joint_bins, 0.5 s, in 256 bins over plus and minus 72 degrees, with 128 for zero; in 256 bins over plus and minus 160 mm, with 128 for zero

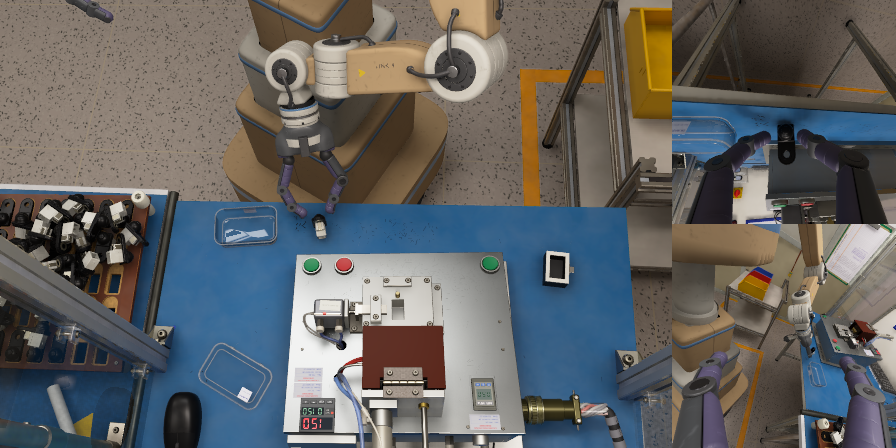R joints 57 38 -49 96 -77 32 99, 325 -87 277, -31 85 -43, 78 49 40, 126, tips 0 -74 146, 0 74 147. L joints 36 33 -89 103 14 -97 18, 381 279 29, 51 44 -74, -66 75 0, 29, tips 0 23 146, 0 -23 146. Torso joints 586. Camera 691 625 1063, -27 -27 -92, -56 83 -8

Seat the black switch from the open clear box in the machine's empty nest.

128 128 128 128 128 128 128 255 128 128 128 128 128 128 126 128 130 123 128 132 127 59 128 128 128 128 128 128 128
